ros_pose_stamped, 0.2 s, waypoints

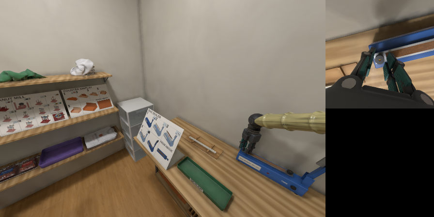R 913 -179 108, 4 -2 -100, -77 -64 -2, 32. Camera 130 45 689, 78 45 -43, 50 -87 0
pose: {position: {x: 0.9131, y: -0.1789, z: 0.1083}, orientation: {x: 0.904, y: -0.427, z: 0.024, w: 0.000}}
gripper: {position: 0.0324}

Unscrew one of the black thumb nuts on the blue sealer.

pose: {position: {x: 0.9128, y: -0.1783, z: 0.1079}, orientation: {x: 0.848, y: -0.530, z: 0.023, w: -0.003}}
gripper: {position: 0.0187}
